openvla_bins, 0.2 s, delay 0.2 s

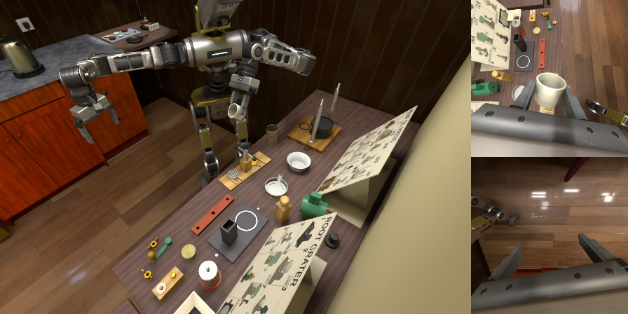R -488 -99 880, 3 69 72, -46 65 -61, 110. L 5 -177 890, -27 93 27, -60 -38 71, 52. Base. Camera 846, -4 -69 -72

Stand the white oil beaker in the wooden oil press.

128 128 128 128 128 128 255 129 128 128 128 128 128 107 128 128 151
